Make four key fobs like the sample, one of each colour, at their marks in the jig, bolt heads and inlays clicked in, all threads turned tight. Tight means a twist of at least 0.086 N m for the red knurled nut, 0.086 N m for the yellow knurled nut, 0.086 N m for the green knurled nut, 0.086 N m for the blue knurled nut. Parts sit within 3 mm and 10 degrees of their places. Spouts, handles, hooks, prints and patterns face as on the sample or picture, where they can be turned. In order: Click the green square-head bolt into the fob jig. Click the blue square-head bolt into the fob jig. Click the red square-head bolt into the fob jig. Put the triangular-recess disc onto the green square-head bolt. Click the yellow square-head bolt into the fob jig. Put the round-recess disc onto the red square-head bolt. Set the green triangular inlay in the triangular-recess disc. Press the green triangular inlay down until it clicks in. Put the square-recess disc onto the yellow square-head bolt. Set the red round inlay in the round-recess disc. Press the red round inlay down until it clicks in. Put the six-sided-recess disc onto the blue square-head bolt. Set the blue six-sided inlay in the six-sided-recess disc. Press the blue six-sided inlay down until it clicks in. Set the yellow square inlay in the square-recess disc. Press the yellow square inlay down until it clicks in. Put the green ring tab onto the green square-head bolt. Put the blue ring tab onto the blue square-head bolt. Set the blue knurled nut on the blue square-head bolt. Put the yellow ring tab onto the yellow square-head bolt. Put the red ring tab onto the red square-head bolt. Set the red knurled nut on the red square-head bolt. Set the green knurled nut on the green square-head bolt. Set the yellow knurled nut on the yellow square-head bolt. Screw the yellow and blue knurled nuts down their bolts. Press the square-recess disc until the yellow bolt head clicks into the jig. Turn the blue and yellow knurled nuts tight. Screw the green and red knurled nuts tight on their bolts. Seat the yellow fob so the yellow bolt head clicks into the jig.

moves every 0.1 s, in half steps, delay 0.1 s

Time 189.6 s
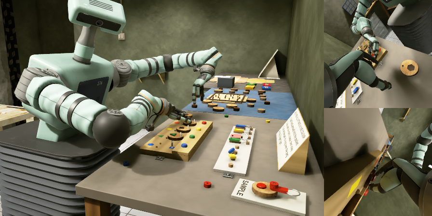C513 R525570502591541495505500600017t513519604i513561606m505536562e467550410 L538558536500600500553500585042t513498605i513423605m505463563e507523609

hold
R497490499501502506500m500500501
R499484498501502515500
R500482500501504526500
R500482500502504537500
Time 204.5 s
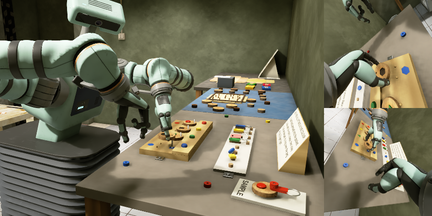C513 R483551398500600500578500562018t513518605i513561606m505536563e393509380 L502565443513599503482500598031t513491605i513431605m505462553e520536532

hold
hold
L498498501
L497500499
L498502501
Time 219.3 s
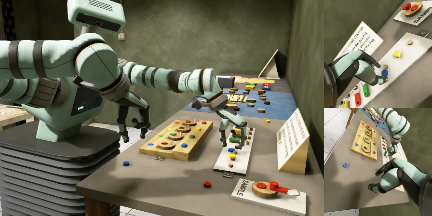C513 R483550398500600500578500562018t513518605i513561606m505536563e393509380 L551571439499600500408499539019t513483605i513440605m505463562e516536523

hold
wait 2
Lt500503501i500495501
Lt500511501i500486501
Lt500521500i500478500
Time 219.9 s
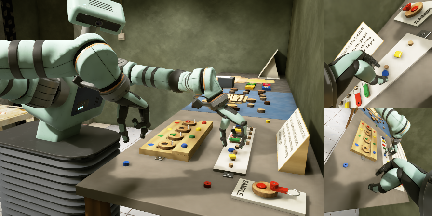C513 R483550398500600500578500562018t513518605i513561606m505536563e393509380 L551571439499600500408499539025t513486606i512434606m505463562e516536522

Lt500524498i500477498
Lt500518497
hold
hold
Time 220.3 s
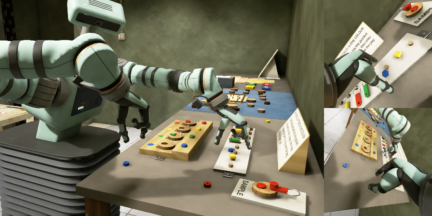C513 R483550398500600500578500562018t513518605i513561606m505536563e393509380 L551571439499600500408499539057t513508604i512414605m505463562e516536522

hold
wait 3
Lt500492501i500505501
Lt500488497i500510496
Lt500485491i500512491
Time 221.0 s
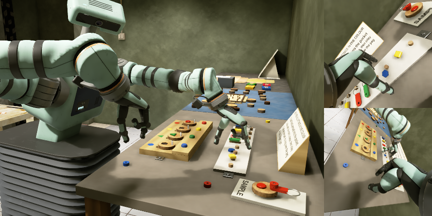C513 R483550398500600500578500562018t513518605i513561606m505536563e393509380 L551571439499600500408499539054t513506604i512417606m505463562e516536522

Lt500487487i500509488
Lt500490490i500508489
Lt501489494i501510494
Lt501490498i501510497
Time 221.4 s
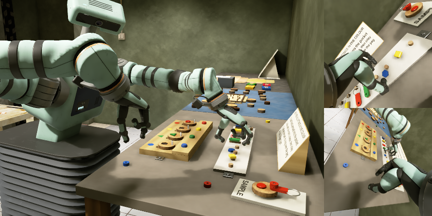C513 R483550398500600500578500562018t513518605i513561606m505536563e393509380 L551571439499600500408499539030t513490592i513431593m505463562e516536522

Lt500497499i500502499
Lt499502500i500501500
Lt500499500i500503500
hold
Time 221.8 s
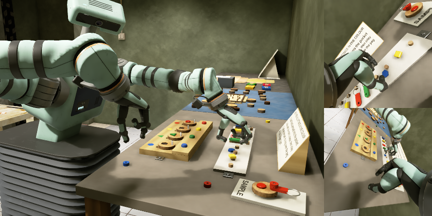C513 R483550398500600500578500562018t513518605i513561606m505536563e393509380 L551571439499600500408499539022t513485591i514438592m505463562e516536522

Lt501497500
Lt500499499i500502499m500500499
Li500499500m499500500
Li500501500
Lt500499500i500499500m500500501
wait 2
L497504504
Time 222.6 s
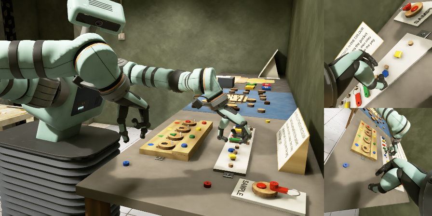C513 R483550398500600500578500562018t513518605i513561606m505536563e393509380 L551571439499600500408499539017t514481590i514440591m505463563e516536522

L495512504
L494520505499502498500
L496524506
L498520505
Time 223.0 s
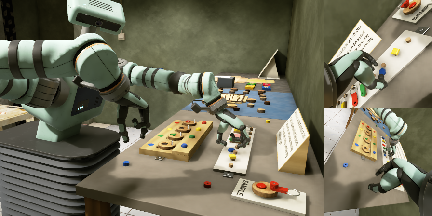C513 R483551398500600500578500562018t513518605i513561606m505536563e393509380 L551575440500600500408500540017t514481590i514440591m505463563e516538524

L497512504
L496504502
hold
hold
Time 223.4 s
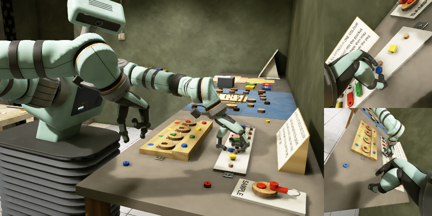C513 R483550398500600500578500562018t513518605i513561606m505536563e393509380 L550578440500600500408500540017t514481590i514440591m505463563e516540524

Lt501498500i500502500
Lt501495500i500504500
hold
Li500504500
Li500504500
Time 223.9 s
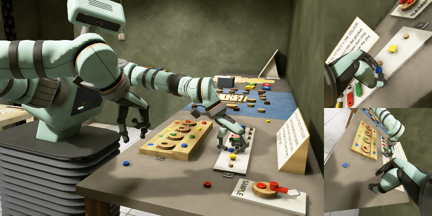C513 R483551398500600500578500562018t513518605i513561606m505536563e393509380 L551578440500600500408500540011t515477590i514443591m505463563e516540524

Lt500499500i500504500
Lt500498500i500504500
Lt500497500i500504500
Lt500501500i500501500m500500499
Lt500501499m500500498
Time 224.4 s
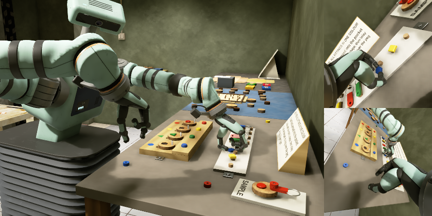C513 R483550398500600500578500562018t513518605i513561606m505536563e393509380 L551577440500600500408500540008t514475591i515447592m505463563e516539524

Lt500499499i500502499m500500497
hold
Lm500500498
Li500501500
hold
L497494504
L497478504500504500500
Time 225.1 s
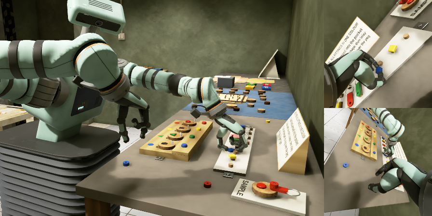C513 R483550398500600500578500562018t513518605i513561606m505536563e393509380 L550577440500600500408500540008t514475590i515447591m505463559e516539524

L491460504500512500500
L470452506500524500500
L445450506500536500500
L424462508500546500500
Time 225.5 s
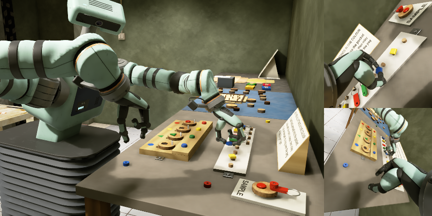C513 R483551398500600500578500562018t513518605i513561606m505536563e393509380 L548571440500600500413500549008t514475590i515447592m505463559e518537526

L409478509501550502500
L402490509501550502500
L400496509501550502500e505510520
L400498509501550502500
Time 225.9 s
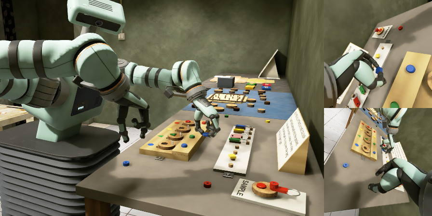C513 R483550398500600500578500562018t513518605i513561606m505536563e393509380 L529566441501600500435501576008t514475590i515447592m505463559e520538532

L402500509501550502500
L411506510501546502500
L426512507501540502500
L449518505499530503500
